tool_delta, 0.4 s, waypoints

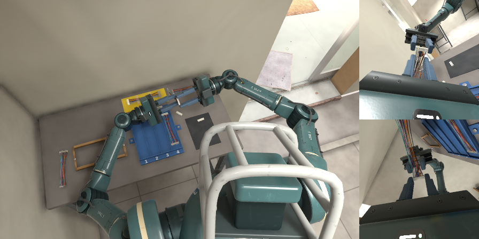R 10 856 528, -91 8 -42, 32 77 -56, 30. L -18 876 541, 90 -6 43, 31 79 -53, 22. Base. Camera 1812, 1 89 46, 100 -1 0

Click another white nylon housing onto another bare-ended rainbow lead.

R499500502500503500470 L499501497501501500479 B500500500
